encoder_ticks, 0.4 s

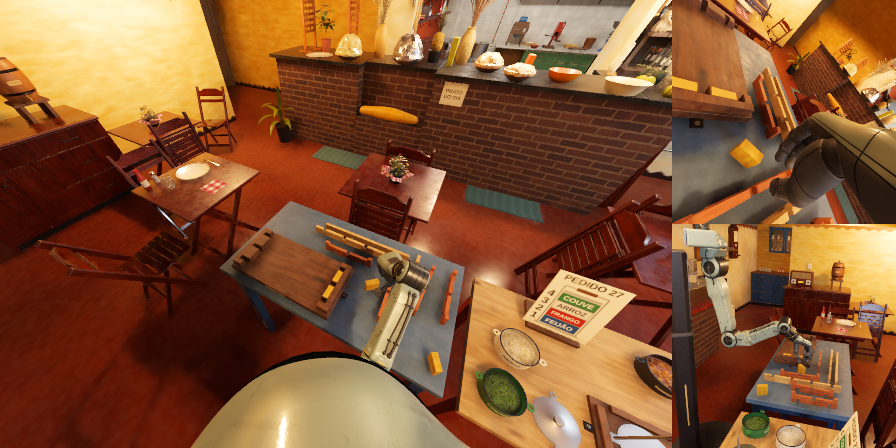R joints 38 8 111 20 -84 -45, 532 -261 124, 4 -18 -98, 99 14 1, 26, tips 20 34 149, 31 78 150, 8 79 150, -14 49 80. Torso joints 745. Base. Head -7 46. Camera 110 -10 887, 69 -8 -72, -12 -99 0
2483,2138,3307,2274,1087,1531,26,20,34,149,31,78,150,8,79,150,-14,49,80,745,0,0,2048,1969,2572

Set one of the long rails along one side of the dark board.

2550,2144,3260,2372,1077,1274,26,20,34,149,31,78,150,8,79,149,-14,48,80,745,0,0,2048,1969,2572
